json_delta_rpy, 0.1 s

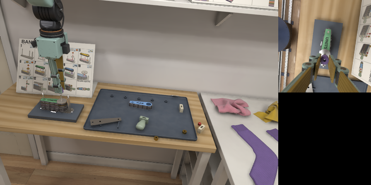R 698 -15 152, 0 0 -100, 100 0 0, 24. Base. Camera -104 -395 644, 86 1 -52, 6 -100 8

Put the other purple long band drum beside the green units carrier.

{"arm": {"position": {"x": 0.0, "y": 0.0, "z": -2.0}, "grip": 0.09}}
